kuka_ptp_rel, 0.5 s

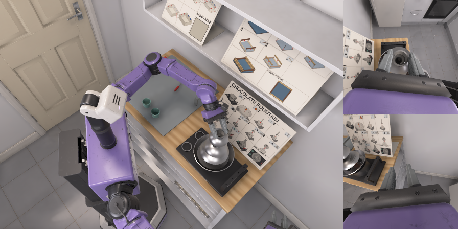R joints 111 65 64 65 135 66 -88, 660 -404 255, 55 65 -53, 76 -65 0, 31. L joints 103 37 96 97 95 68 -34, 530 -22 325, 18 -69 -70, -97 -25 0, 43. Torso joints 778. Base. Camera 200 -490 1325, 12 52 -85, 98 -22 0

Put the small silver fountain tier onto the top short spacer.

L: PTP_REL {A1 -0.20, A2 0.05, A3 -0.09, A4 0.14, A5 -0.10, A6 -0.25, A7 0.08}
L: GRIP(32.9)
